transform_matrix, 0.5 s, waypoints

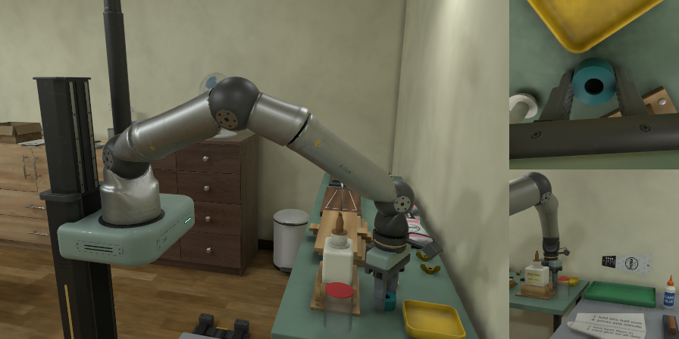R 669 -58 16, 0 0 -100, -50 -87 0, 42. Camera 577 -810 466, -24 94 -23, 97 25 0
matrix: 0.866 -0.500 0.000 0.669 -0.500 -0.866 0.001 -0.058 0.000 -0.001 -1.000 0.016; gripper: 0.042

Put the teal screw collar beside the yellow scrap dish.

matrix: 0.866 -0.500 0.001 0.669 -0.500 -0.866 0.001 -0.057 0.000 -0.002 -1.000 0.015; gripper: 0.066
